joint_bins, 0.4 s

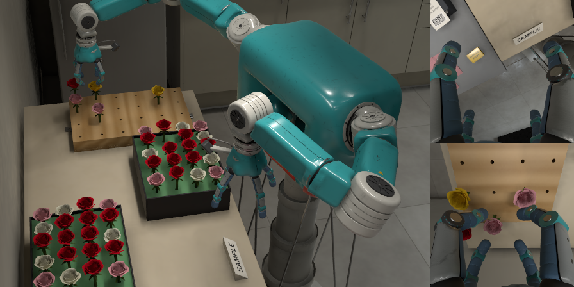R joints 54 95 -67 81 101 -76 -29, 404 -618 143, 0 -1 -100, 88 47 0, 54, tips 0 -34 123, 34 0 123, 0 34 123, -34 0 123. L joints 86 68 -55 123 -69 101 -13, 349 228 305, 0 0 -100, 0 -100 0, 126, tips 0 73 123, 73 0 123, 0 -73 123, -73 0 123. Torso joints 512. Base. Camera 951 1118 1259, -40 -68 -61, -87 49 3

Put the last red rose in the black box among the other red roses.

126 90 131 25 127 123 59 110 128 128 128 128 128 128 128 128 128 128 128 128 128 128 128 128 128 128 128 255 128 128 128 128 128 128 128 128 128 128 128 128 128 128 128 128
